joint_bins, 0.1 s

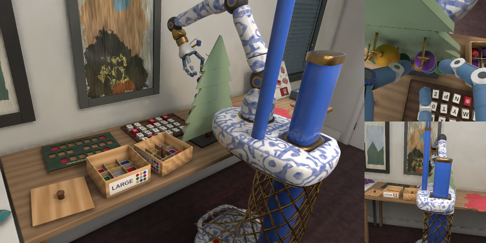R joints -8 26 9 92 -5 96 -51, 394 74 376, -52 -18 -83, 25 90 -36, 43, tips 0 -29 146, 26 14 146, -25 15 146. Torso joints 595. Base. Camera -538 944 707, 69 -59 -43, -63 -78 6

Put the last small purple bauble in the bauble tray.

128 127 128 132 128 125 128 78 128 127 128 129 128 128 127 128 128 128 128 128 128
